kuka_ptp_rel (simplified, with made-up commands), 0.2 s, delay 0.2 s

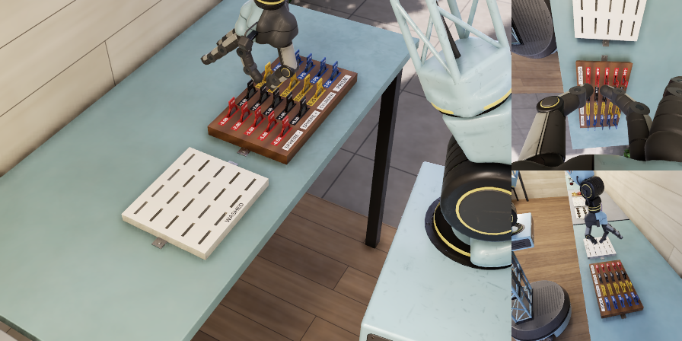R joints -7 21 -44 122 26 40 -46, 532 -267 211, 10 -2 -100, 99 -14 10, 11, tips 0 -18 176, 30 122 159, 0 16 178, -30 125 157. Torso joints 542. Camera 69 738 996, 32 -65 -69, -91 -41 -4

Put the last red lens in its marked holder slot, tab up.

END
